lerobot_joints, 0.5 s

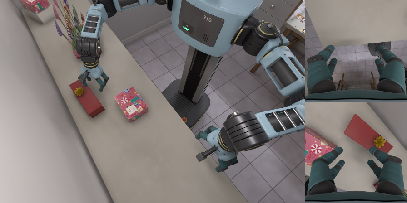R joints 77 45 -71 92 -110 93 -72, 563 -231 1009, 21 -6 -98, 42 -90 15, 59, tips 19 -38 131, 19 38 131, -19 38 131, -19 -38 131. L joints 90 61 -69 92 -90 110 -80, 489 337 1113, 0 0 -100, -36 -93 0, 100, tips 19 58 131, 19 -58 131, -19 -58 131, -19 58 131. Torso joints 730. Base. Camera 683 261 1680, -31 -30 -90, -67 75 -2
{"right_j1.pos": 76.7, "right_j2.pos": 44.7, "right_j3.pos": -71.0, "right_j4.pos": 92.0, "right_j5.pos": -110.5, "right_j6.pos": 93.3, "right_j7.pos": -72.0, "right_grip.pos": 53, "right_thumb_x.pos": 18.6, "right_thumb_y.pos": -37.8, "right_thumb_z.pos": 131.2, "right_index_x.pos": 18.6, "right_index_y.pos": 37.9, "right_index_z.pos": 131.1, "right_middle_x.pos": -18.6, "right_middle_y.pos": 37.7, "right_middle_z.pos": 131.1, "right_ring_x.pos": -18.6, "right_ring_y.pos": -37.8, "right_ring_z.pos": 131.0, "left_j1.pos": 89.5, "left_j2.pos": 60.6, "left_j3.pos": -68.8, "left_j4.pos": 92.0, "left_j5.pos": -89.5, "left_j6.pos": 110.4, "left_j7.pos": -79.9, "left_grip.pos": 89, "left_thumb_x.pos": 18.6, "left_thumb_y.pos": 58.0, "left_thumb_z.pos": 131.2, "left_index_x.pos": 18.6, "left_index_y.pos": -57.7, "left_index_z.pos": 131.3, "left_middle_x.pos": -18.6, "left_middle_y.pos": -57.8, "left_middle_z.pos": 131.5, "left_ring_x.pos": -18.6, "left_ring_y.pos": 57.8, "left_ring_z.pos": 131.2, "t1.pos": 729.7, "forward.pos": 0.0, "left.pos": 0.0, "turn_left.pos": 0.0}

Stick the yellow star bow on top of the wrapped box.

{"right_j1.pos": 73.9, "right_j2.pos": 41.3, "right_j3.pos": -68.1, "right_j4.pos": 65.6, "right_j5.pos": -114.0, "right_j6.pos": 80.9, "right_j7.pos": -59.3, "right_grip.pos": 54, "right_thumb_x.pos": 18.6, "right_thumb_y.pos": -38.1, "right_thumb_z.pos": 131.2, "right_index_x.pos": 18.6, "right_index_y.pos": 38.5, "right_index_z.pos": 131.2, "right_middle_x.pos": -18.6, "right_middle_y.pos": 38.3, "right_middle_z.pos": 131.1, "right_ring_x.pos": -18.6, "right_ring_y.pos": -38.4, "right_ring_z.pos": 131.1, "left_j1.pos": 89.5, "left_j2.pos": 60.6, "left_j3.pos": -68.8, "left_j4.pos": 92.0, "left_j5.pos": -89.5, "left_j6.pos": 110.4, "left_j7.pos": -79.9, "left_grip.pos": 90, "left_thumb_x.pos": 18.6, "left_thumb_y.pos": 58.2, "left_thumb_z.pos": 131.2, "left_index_x.pos": 18.6, "left_index_y.pos": -58.2, "left_index_z.pos": 131.2, "left_middle_x.pos": -18.6, "left_middle_y.pos": -57.8, "left_middle_z.pos": 131.3, "left_ring_x.pos": -18.6, "left_ring_y.pos": 58.2, "left_ring_z.pos": 131.1, "t1.pos": 729.8, "forward.pos": 0.0, "left.pos": 0.0, "turn_left.pos": 0.0}
